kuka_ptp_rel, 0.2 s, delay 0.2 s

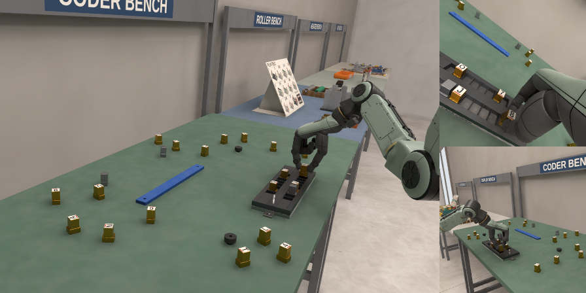R joints 63 10 103 32 -88 -50, 414 -380 921, 4 1 -100, 99 -12 4, 5, tips 20 39 148, 22 72 150, 8 53 79, -13 51 70. Torso joints 732. Base. Camera 290 787 1323, 30 -90 -31, -93 -35 9

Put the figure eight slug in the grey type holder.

PTP_REL {A1 0.00, A2 -0.19, A3 -0.95, A4 0.03, A5 0.96, A6 -0.61}
GRIP(2.2)
SET_thumb({thumb_x -0.8, thumb_y -4.7, thumb_z 1.1})
SET_index({index_x -0.8, index_y 5.0, index_z 1.8})
